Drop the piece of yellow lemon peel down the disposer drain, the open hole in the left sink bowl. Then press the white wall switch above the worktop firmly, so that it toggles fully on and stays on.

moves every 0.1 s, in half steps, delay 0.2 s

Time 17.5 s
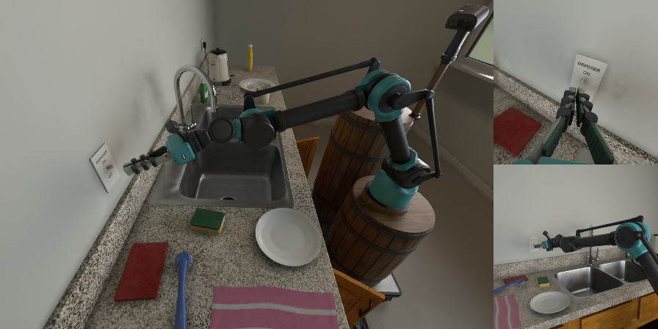C540 R432597360411525462460500592008

R587488501500500500540
R584490501500500500540
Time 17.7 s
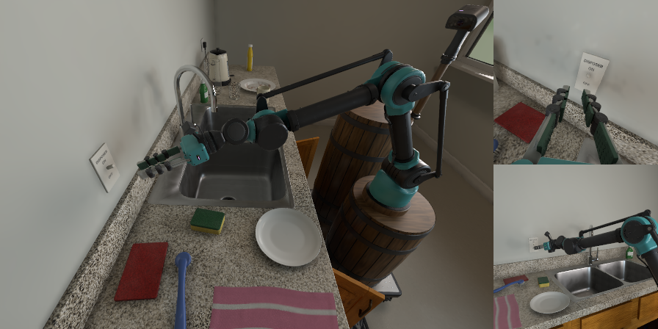C540 R441597360411524462461500592034

R568490500501500497540
R548492501501500497539
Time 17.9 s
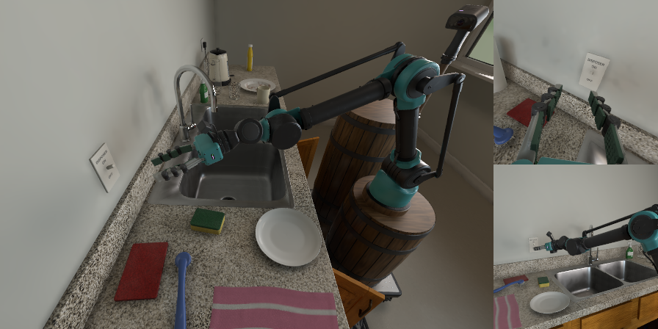C540 R451596360411524462461500592063

R526494502
hold
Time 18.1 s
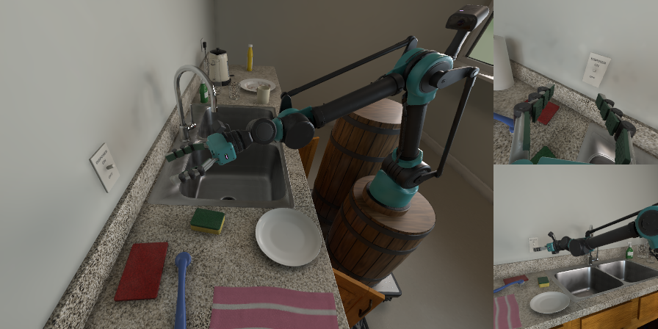C540 R459595360411524462461500592091

hold
hold
